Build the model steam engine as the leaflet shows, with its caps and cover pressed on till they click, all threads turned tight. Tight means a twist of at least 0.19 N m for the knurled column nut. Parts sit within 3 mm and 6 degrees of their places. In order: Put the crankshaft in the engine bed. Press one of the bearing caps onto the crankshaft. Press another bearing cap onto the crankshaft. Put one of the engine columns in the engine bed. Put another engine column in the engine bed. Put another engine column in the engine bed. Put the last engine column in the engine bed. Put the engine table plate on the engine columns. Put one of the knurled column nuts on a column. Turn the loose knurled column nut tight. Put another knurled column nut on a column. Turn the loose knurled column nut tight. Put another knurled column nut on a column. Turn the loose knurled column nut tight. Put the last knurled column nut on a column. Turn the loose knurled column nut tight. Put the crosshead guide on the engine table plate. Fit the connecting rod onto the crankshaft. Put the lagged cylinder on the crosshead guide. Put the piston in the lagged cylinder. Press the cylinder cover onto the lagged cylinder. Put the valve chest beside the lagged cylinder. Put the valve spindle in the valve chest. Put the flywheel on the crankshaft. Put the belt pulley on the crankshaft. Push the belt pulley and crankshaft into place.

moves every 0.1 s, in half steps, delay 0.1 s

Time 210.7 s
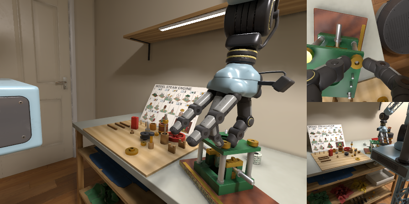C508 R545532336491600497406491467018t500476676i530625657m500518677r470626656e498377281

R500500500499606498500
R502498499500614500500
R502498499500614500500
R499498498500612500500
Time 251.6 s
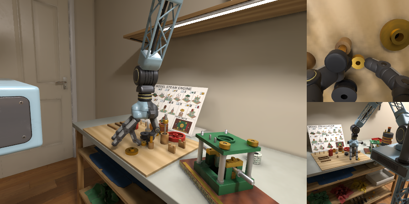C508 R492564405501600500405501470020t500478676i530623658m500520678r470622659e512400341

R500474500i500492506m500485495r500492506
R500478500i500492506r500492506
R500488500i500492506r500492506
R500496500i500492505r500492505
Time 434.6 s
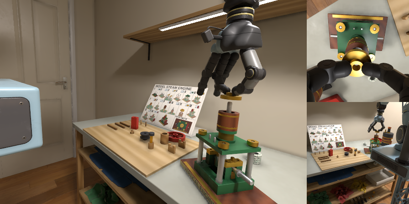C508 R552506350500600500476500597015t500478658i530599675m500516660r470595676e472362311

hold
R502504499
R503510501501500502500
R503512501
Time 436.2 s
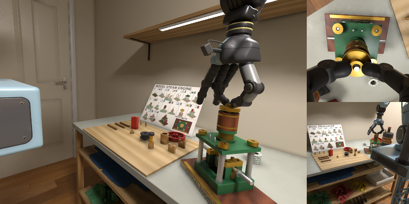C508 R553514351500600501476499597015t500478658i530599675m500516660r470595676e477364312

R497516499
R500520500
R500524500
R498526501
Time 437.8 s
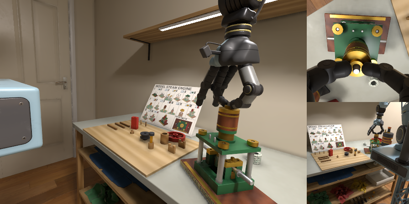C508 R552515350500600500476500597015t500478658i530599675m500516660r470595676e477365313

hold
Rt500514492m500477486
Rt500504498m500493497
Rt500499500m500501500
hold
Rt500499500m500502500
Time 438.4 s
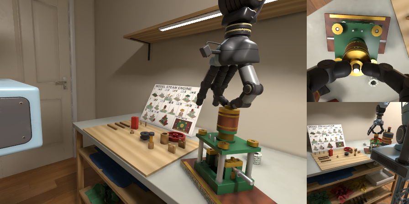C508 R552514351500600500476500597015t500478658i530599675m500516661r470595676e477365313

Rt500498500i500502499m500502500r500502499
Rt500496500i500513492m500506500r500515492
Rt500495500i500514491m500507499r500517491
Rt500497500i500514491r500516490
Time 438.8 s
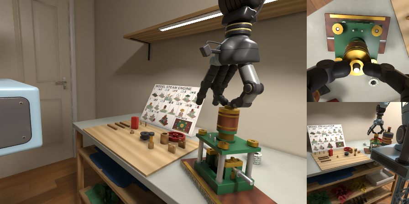C508 R552514351500600500476500597019t500476658i530603673m500519661r470599674e477364313

Ri500513490r500515490
Ri500511491r500513491
Rr500509493
hold
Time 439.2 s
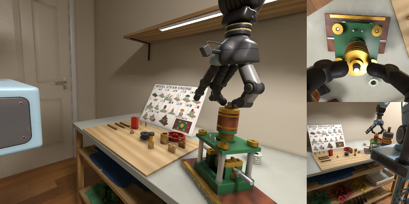C508 R552514350500600500476500597028t500473657i530620661m500524660r470620661e477364313

Ri500502498
hold
hold
R500482500
R500466500
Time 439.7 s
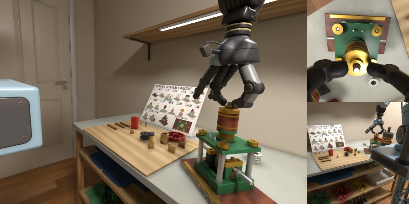C508 R552514350500600500476500597028t500473658i530624657m500524660r470625657e477364313

R499458498
R499462498
R502478499
hold
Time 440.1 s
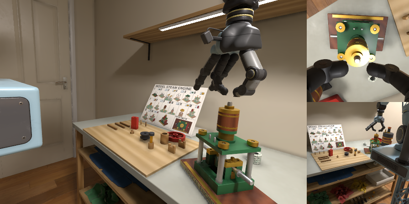C508 R552506350501600500476500597028t500473658i530625657m500524660r470625657e472362311

R500500500
hold
hold
hold
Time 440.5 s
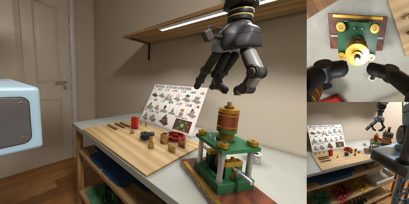C508 R552505350500600500476500597028t500473658i530625657m500524660r470625657e472362311

Rt500498503m500503503
Rt500484514m500517513
Rt500463521m500540520
Rt500449516m500550515
Rt500454506m500543505
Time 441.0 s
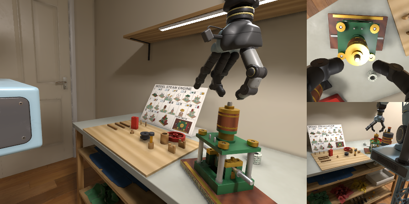C508 R552505350500600500476500597062t500458671i530625657m500543674r470625657e472362311

Rt500468498m500529498
Rt500483496
hold
hold
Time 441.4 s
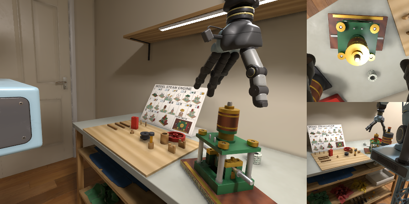C508 R552505350500600500476500597152t500411677i530625657m500589679r470625657e472362311

R481494511500508500500t500501500m500496500
R457490524500514500500t500505500m500493500
R433490545500512500500t500509500m500491500
R421496564503506501500t500510500m500490500
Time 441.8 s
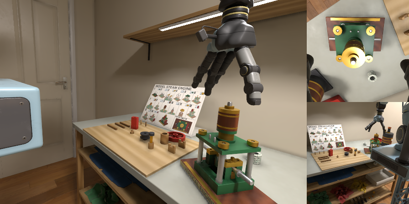C508 R548504353500600500481500598152t500411676i530625657m500586679r470625657e469361311

R419506584503494501500t500510499m500490499
R422514596501480502500t500508499m500490499
R425522601501472502500t500507500m500490500
R429526604501468502500t500506500m500490500
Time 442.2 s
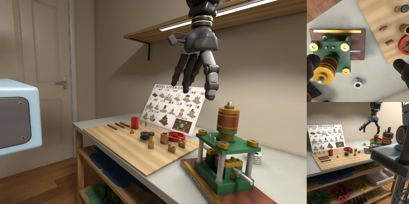C508 R531505369500600501478499597126t500423676i530625657m500573678r470625657e463359316

R433526604502466499500t500507500m500489500
R434526606502466499500t500507500m500489500
R434526606503466501500t500508500m500489500
R434528606503468501500t500508500m500489500
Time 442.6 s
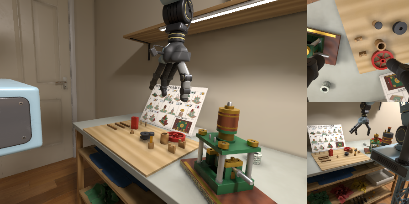C508 R517511392500600501455499589106t500431676i530625657m500560678r470625657e465362325

R436526606503468501500t500509500m500488500
R436526606501470502500t500509499m500488500
R436526606502470499500t500509499m500488500
R436526606502470499500t500509500m500490500
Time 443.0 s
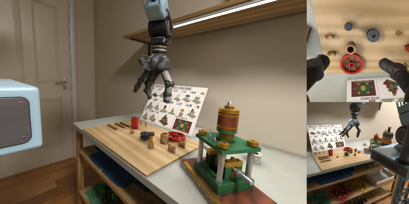C508 R502517415499600501435498576083t500440676i530625657m500546678r470625657e468367338

R434526606503470501500t500509500m500495500
R436530608503472501500t500510500m500496500
R440536606503472501500t500511500m500498500
R441538602503472501500t500512500
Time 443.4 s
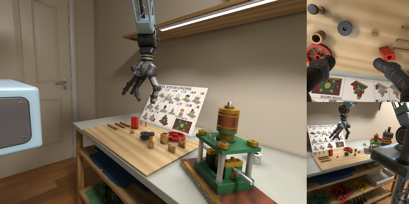C508 R489523438498600501420498560064t500450676i530625657m500537678r470625657e470376353

R447544589503474501500t500504500i500499501m500493499
R458548572502478499500t500514497i500495505m500475493r500497503
R474546547502486499500t500502500i500501500m500501500r500500499
R489542523503492501500t500503500i500501499m500503501r500500499
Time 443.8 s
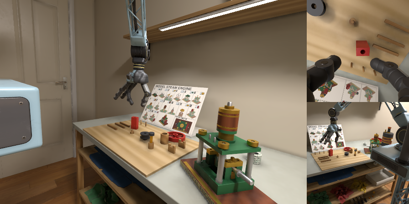C508 R477532457497600501410497543044t500460675i530623658m500527676r470624658e472387369

R498540505t500499501m500513503r500502498
R502540499i500502498m500507501
R500526500
hold
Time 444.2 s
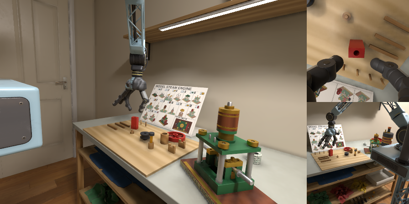C508 R476541460497600501408497540048t500463675i530622660m500533678r470625657e473393374

hold
hold
hold
R502516499
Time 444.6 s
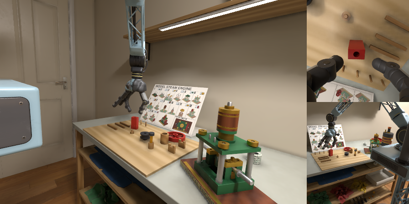C508 R476542460497600502408496540050t500463676i530623659m500535678r470625657e473393375

R502530499
R500544500
R500544500
R499540498
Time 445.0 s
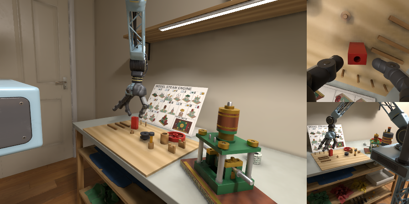C508 R476549460497600501409496540050t500463676i530623659m500535678r470625657e474396377

R500530500
R500514500
R499504498
hold
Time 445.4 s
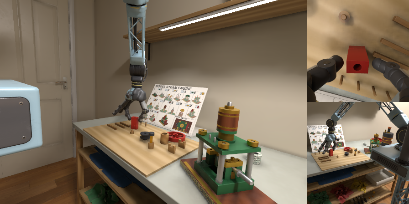C508 R476554460497600501409496540050t500463676i530623659m500535678r470625657e475400380

hold
R500502500t500501500i500502498m500499500
Rt500504500m500496500
hold
Rt500504500m500496500
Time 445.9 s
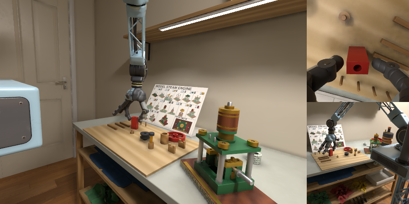C508 R476555460497600501409497540047t500464676i530622659m500534678r470625657e475400380

Rt500504500m500496500
Rt500504500m500496500
Rt500504500m500496500
Rt500504500m500496500
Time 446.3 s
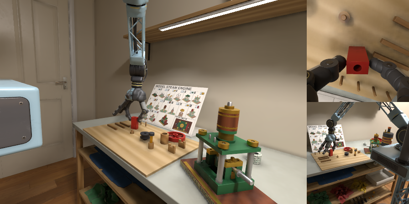C508 R476555460497600502409496540038t500468676i530622659m500529678r470625657e475400380

Rt500499500m500496500
Rt500500501m500499500
R500496500t500510497i500501499m500485495r500497503
R502492499t500522492i500497502m500470487r500493506
R502484499t500529488i500494505m500460480r500493506
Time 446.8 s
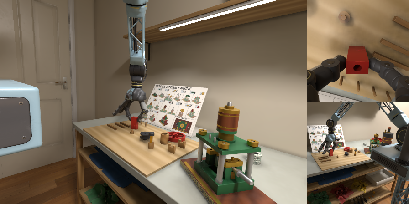C508 R476555460497600502408496540032t500470676i530622660m500526678r470624657e475400380

R499476498i500493506m500461481r500492506
R499472498t500528489i500494504m500460481r500492506
R500474500t500527489i500495503r500492506
R501482502i500495503m500460480r500492505
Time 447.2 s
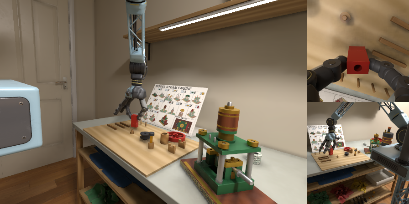C508 R476551460497600502408497540029t500472675i530612667m500525677r470615665e475398378

R500492500i500493504r500492505
Ri500493504r500492505
Ri500493504r500492505
R503496497i500494503
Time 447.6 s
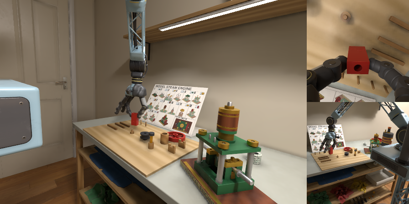C508 R476549460497600502409497540029t500472675i530604672m500525677r470605671e475397378

R512488481
R528478458
R546466433500504500500i500497501
R557460414500508500500
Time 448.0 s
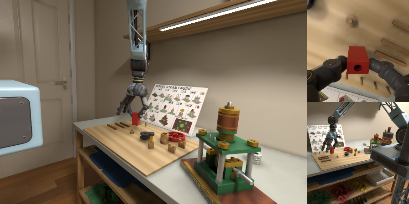C508 R479547456497600501409497540029t500472675i530599675m500525677r470599675e476394374

R561456398498514501500i500497501
R563454391498520501500
R564454388500526500500
R562456387498532501500
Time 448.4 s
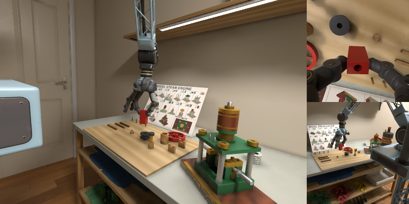C508 R491538435497600502413496549029t500472675i530595676m500525677r470599675e479383358

R562456387498536501500
R560458387498538501500
R559458386498538501500
R559456386498538501500
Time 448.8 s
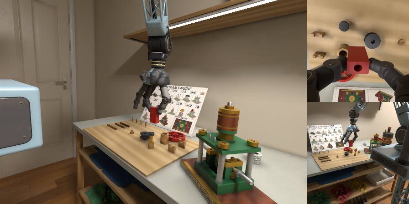C508 R504530411497600503428496570029t500472675i530595676m500525677r470599675e477372340

R560456387498536501500
R560456389498534501500
R562456389498530501500
R565456390498528501500
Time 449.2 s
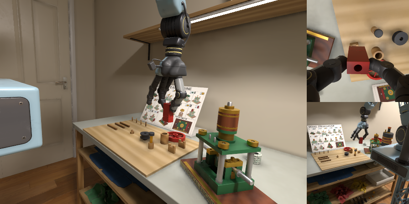C508 R517521387498600504449496586029t500472675i530595676m500525677r470599675e472364324

R565456390498526501500
R566460392498524501500
R565468396500520500500
R563480408500516500500
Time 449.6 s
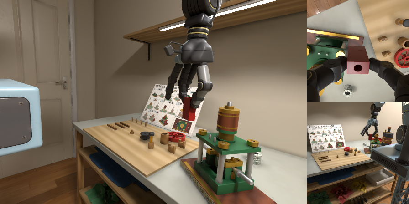C508 R531512363498600504467496594029t500472675i530595676m500525677r470599675e467360312

R550502431498510501500
R532520459498506501500
R515534482
R505536496
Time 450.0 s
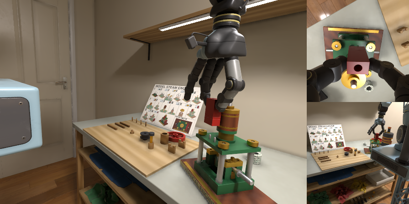C508 R542512348497600504476495597029t500472675i530595676m500525677r470599675e470361307

R498524501
R498506501499500498500
hold
hold
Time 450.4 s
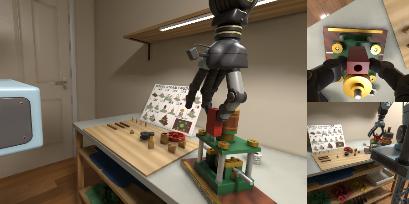C508 R542517347498600504476496597029t500472675i530595676m500525677r470599675e474363308

R501504502
R499510503
R499508503501500497500
R500504500
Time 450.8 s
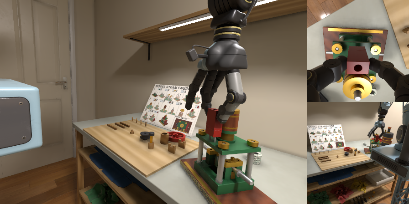C508 R542518347498600504476496597029t500472675i530595676m500525677r470599675e475363308

R499504498
R500506500
hold
hold
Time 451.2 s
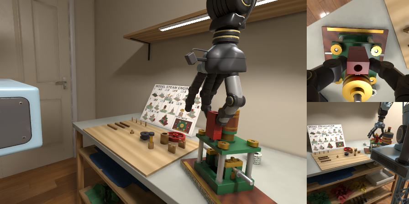C508 R542520347499600504476496597029t500472675i530595676m500525677r470599675e476363308

hold
hold
hold
hold
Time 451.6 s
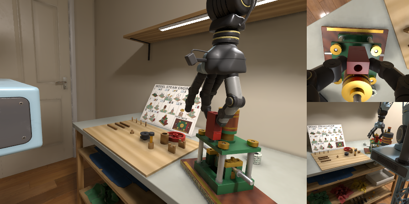C508 R542520348499600504476496597029t500472675i530595676m500525677r470599675e476363309

hold
R500502500
R498506501
R497510499499500498500
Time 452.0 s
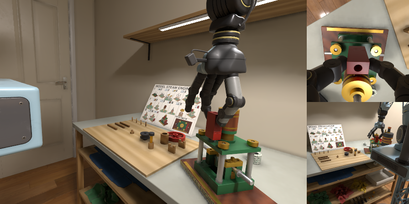C508 R542520348499600504476496597029t500472675i530595676m500525677r470599675e476363309

R499512498
hold
hold
R500502500
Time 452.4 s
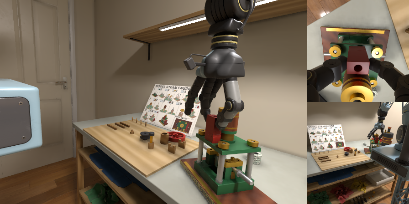C508 R542522347500600504476496597029t500473675i530595676m500525677r470599675e477364309

hold
Rt500521493m500469487
R500504500t500507498m500489497
Rt500499500m500500501
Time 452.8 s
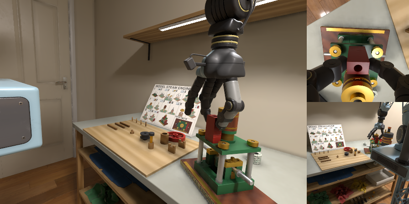C508 R542522347500600504476496597029t500472675i530595676m500525677r470599675e477364309

Rm500501500
Rt500499500
Rm500500499
Rt500497500m500502500
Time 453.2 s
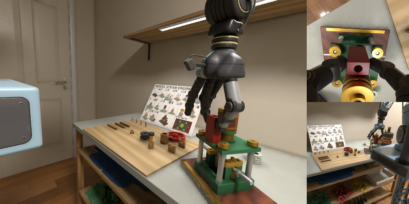C508 R542523347500600504476496597034t500470675i530595676m500527678r470599675e477364309

Rt500493500i500510495m500507500r500508495
Rt500491500i500519489m500508500r500514491
Rt500494500i500520488r500519487
Ri500518488r500515489
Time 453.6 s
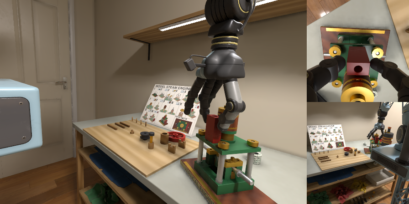C508 R542523347500600504476496597045t500465675i530604671m500533678r470606671e477364309

Ri500511492r500511491
Ri500507494r500507494
hold
hold
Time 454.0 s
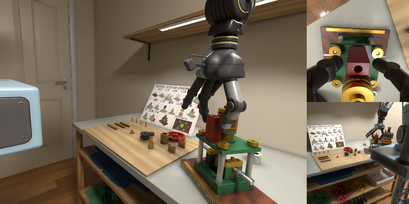C508 R542523347500600504476496597051t500462675i530622660m500536678r470622659e477364309

R500476500t500503501i500502498m500497501r500501499
R498452501t500504501m500496501
R494446502502504499500t500504500m500496500
R490458508502508499500t500504499i500500501m500495499
